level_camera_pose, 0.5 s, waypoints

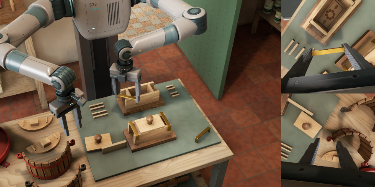R -270 1067 961, 1 100 0, -72 0 -70, 50. L -61 1117 1195, 3 100 -2, 94 -3 -33, 91. Base. Camera 1247, 0 68 74, 100 0 0
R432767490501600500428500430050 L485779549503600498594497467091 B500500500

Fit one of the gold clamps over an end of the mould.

L482779564503600493537493408080
